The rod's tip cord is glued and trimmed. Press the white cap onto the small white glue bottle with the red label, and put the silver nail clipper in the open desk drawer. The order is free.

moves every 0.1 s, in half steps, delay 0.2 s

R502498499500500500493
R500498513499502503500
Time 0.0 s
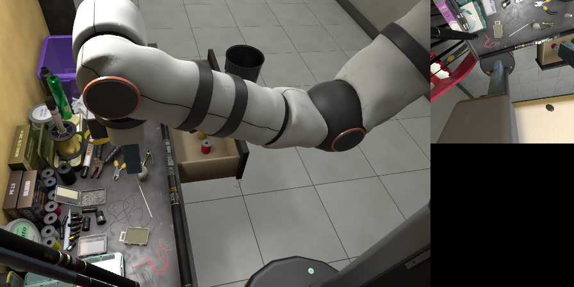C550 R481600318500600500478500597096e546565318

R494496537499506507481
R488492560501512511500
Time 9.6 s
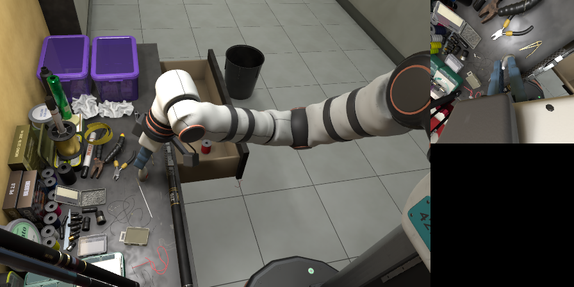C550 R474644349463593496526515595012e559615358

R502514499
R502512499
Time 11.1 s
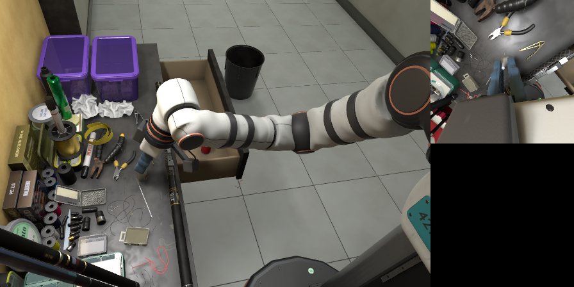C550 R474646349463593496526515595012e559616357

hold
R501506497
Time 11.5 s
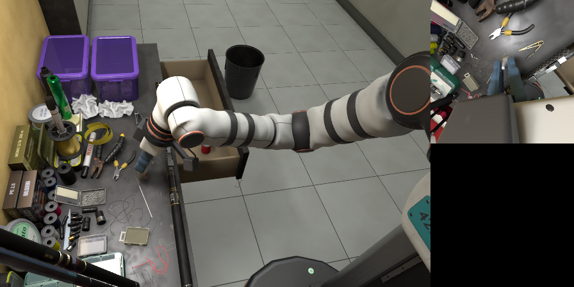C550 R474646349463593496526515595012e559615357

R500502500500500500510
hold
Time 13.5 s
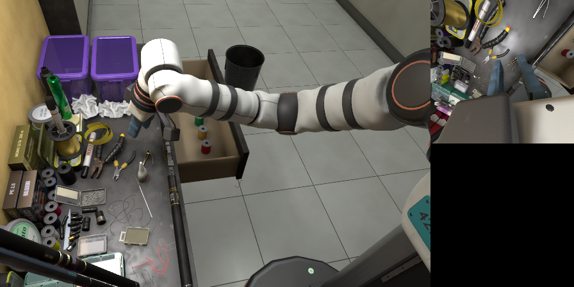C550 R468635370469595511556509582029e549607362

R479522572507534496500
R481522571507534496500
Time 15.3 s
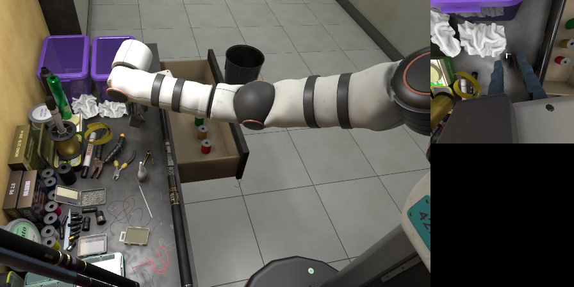C550 R461654397484595527586500550029e530595352

R504510500
R504500500500500500481
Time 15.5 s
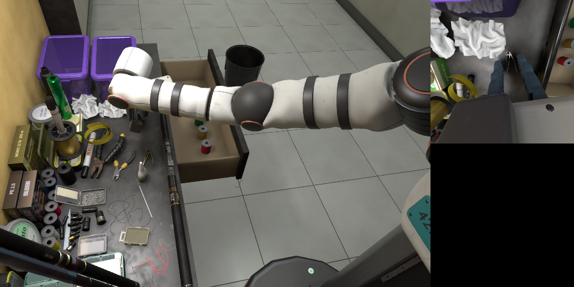C550 R461656397484595527586500550029e530594351

R504498500
R507498501
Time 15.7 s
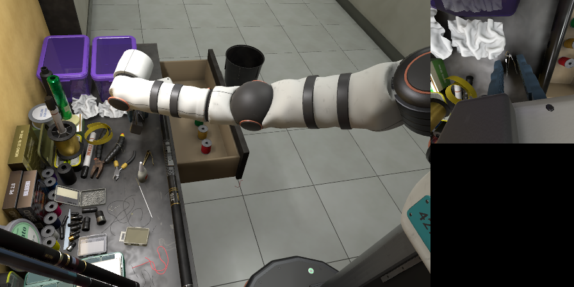C550 R461656397484595527586500550013e530594351

R504498500501500502496
R504498498501500502496
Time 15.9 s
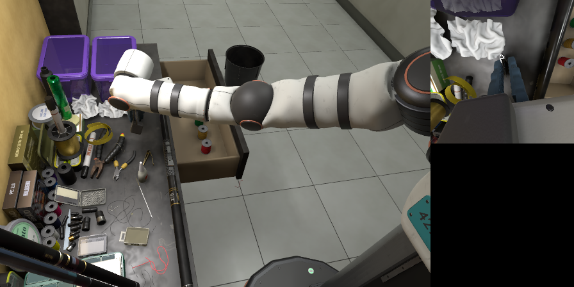C550 R461656397484595527586500550013e530594351

R504498498
hold
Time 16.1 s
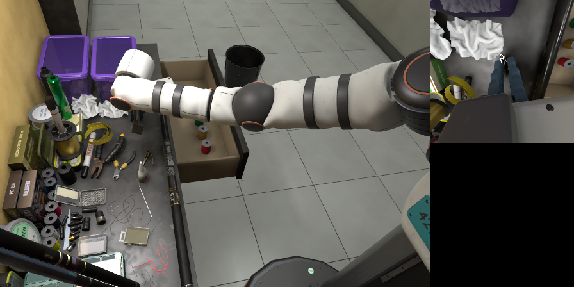C550 R461656397483595527586501550012e531595352

hold
hold
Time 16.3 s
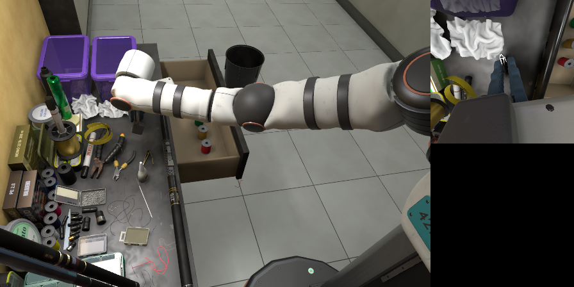C550 R461656397484595527586501550011e531595352

hold
R503496501
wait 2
R504498498
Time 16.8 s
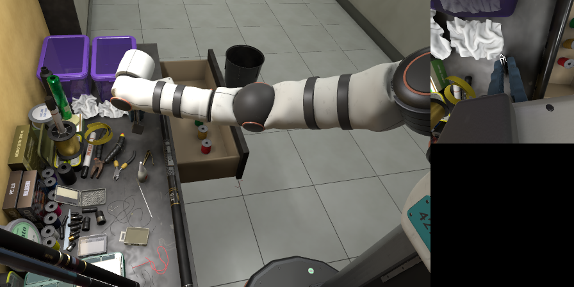C550 R461656397484595527586501550011e531595352

hold
hold
R504470498
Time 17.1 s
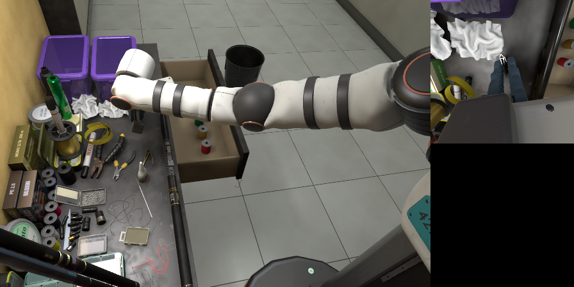C550 R462656397484595527586501550011e531595352

R507446501499498498500
R530438509495492494500
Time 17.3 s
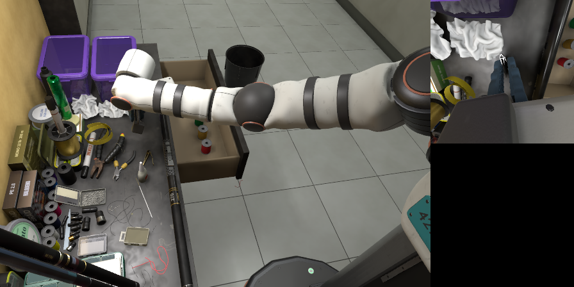C550 R462655397484595527586501550011e532596353

R555442519490486489500
R576466528485480485500
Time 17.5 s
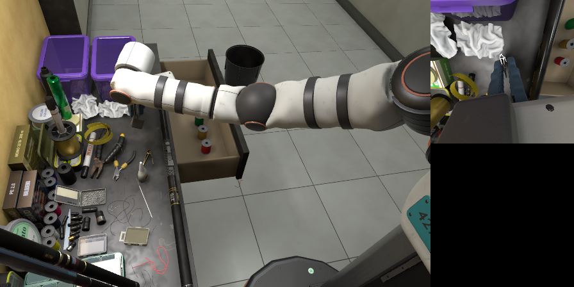C550 R463649398484595526586500552011e535597357

R587490533482476482500
R592504533482474482500
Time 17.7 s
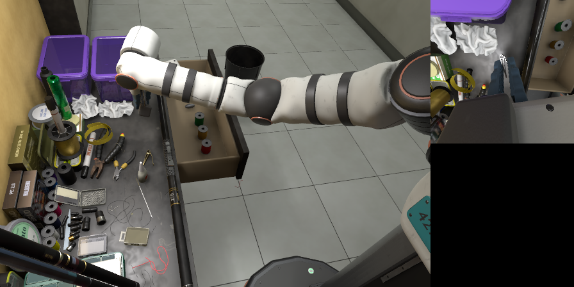C550 R469643400487597522582498557012e541598365

R588514531485472485500
R567536524493468495500
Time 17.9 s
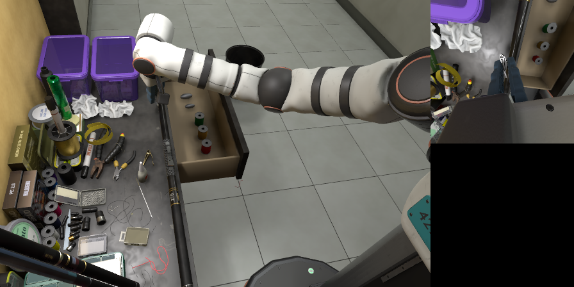C550 R479643404492599514577497564012e549595374

R543556514498468505500
R525568505505470513500
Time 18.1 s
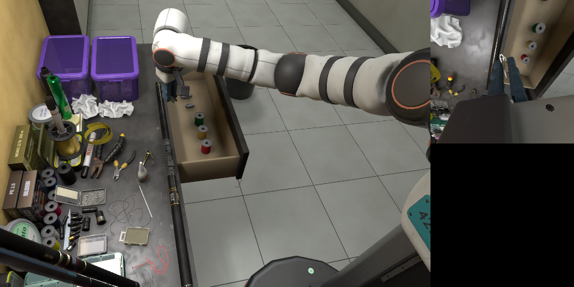C550 R488646408495599509569497572012e557591381

R514572502509472518500
R509572500510472520500
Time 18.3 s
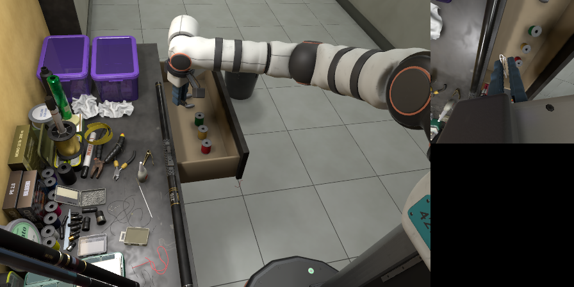C550 R491653409490599509560499580012e563589385

R509574500508472520500
R507584501507478517500
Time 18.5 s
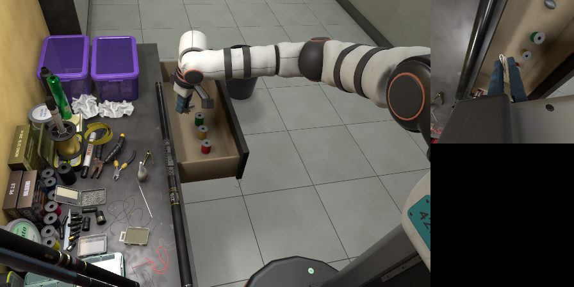C550 R493661409483598510550500586012e567591385

R504590500506484512500
R501586497
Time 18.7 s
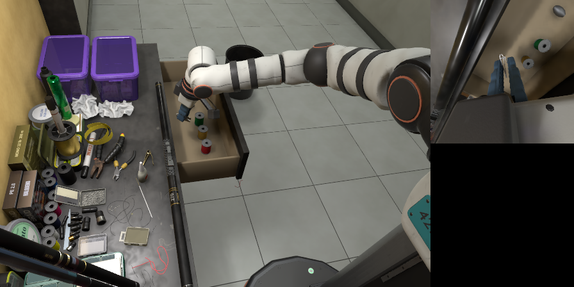C550 R494670410475596511541501591012e569597382

R501574497
R501552497
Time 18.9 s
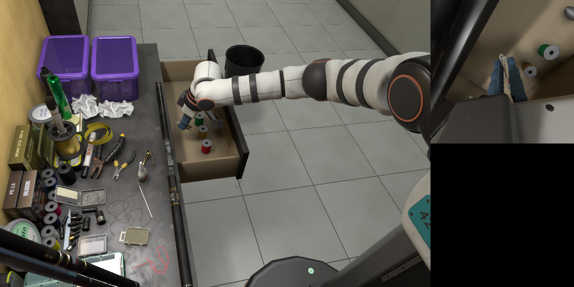C550 R494682410471595510536501593012e567604376

R500532496
R500522496
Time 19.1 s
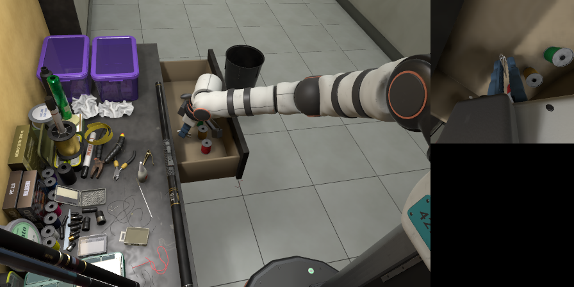C550 R494688410471595510536501593012e563607371

R501516497
R501508497
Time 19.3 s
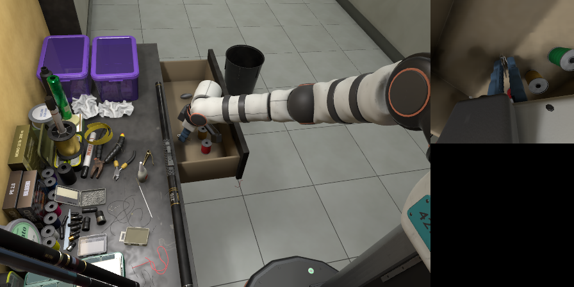C550 R494691410470595511536501593012e561608369

hold
hold
